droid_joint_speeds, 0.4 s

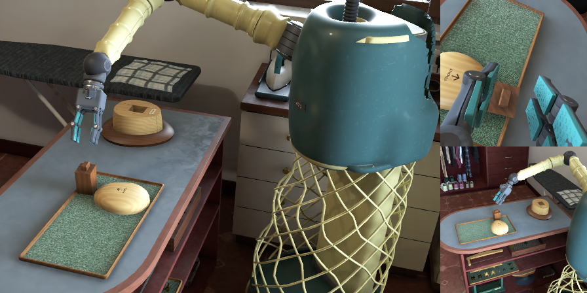R joints 115 52 52 101 117 32 -21, 843 -216 997, 38 52 -76, 80 -60 0, 46. Torso joints 655. Base. Camera 1284 1393 1917, -43 -75 -50, -88 47 5

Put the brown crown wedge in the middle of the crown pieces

[-0.15, -0.08, -0.04, -0.04, -0.10, -0.19, 0.03, 0.62, 0.000, 0.000, 0.000, 0.000]
